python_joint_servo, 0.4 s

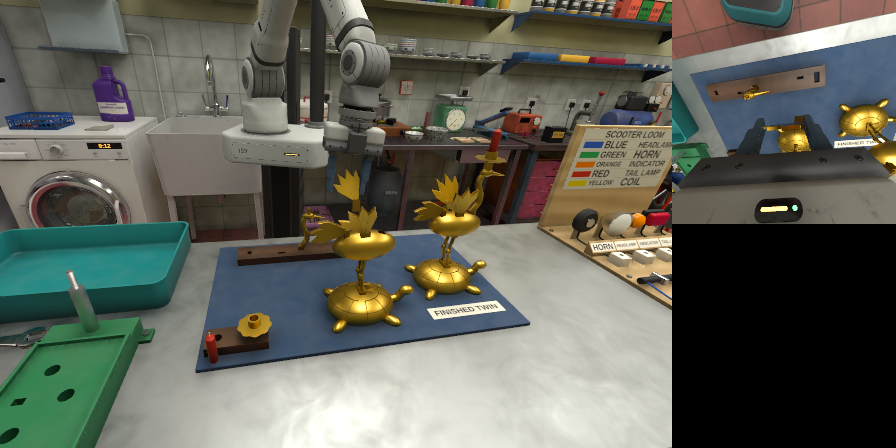R joints -37 37 101 -8 43 29, 511 306 185, 6 -8 -100, -24 97 -9, 54. Torso joints 587. Camera 1118 340 408, -89 -7 -45, -11 99 5
arm.servo_j([-0.637, 0.638, 1.765, -0.146, 0.748, 0.502])
arm.gripper.move(0.054)
torso.move(0.587)

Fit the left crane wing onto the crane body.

arm.servo_j([-0.559, 0.761, 1.391, -0.105, 1.011, 0.377])
arm.gripper.move(0.044)
